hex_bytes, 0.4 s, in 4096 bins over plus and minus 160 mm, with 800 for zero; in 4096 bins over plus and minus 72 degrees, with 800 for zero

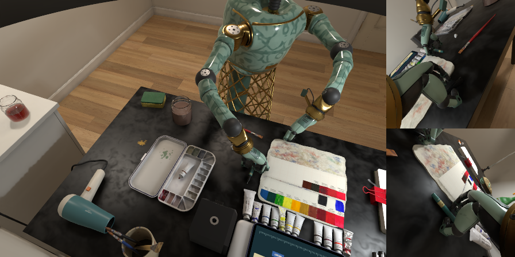R 188 736 418, -6 99 -9, 92 2 -40, 14, tips 14 21 91, 15 57 91, 5 36 61. L 345 732 558, -11 99 12, 73 0 68, 14, tips 14 -20 91, 14 -58 92, 5 -37 60. Camera 1475, -2 77 64, 100 2 0

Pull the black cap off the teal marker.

8067DF61C7C47A77F8D4A80080080080080080080080080084C823684800800800D138008008008008008008007FC816
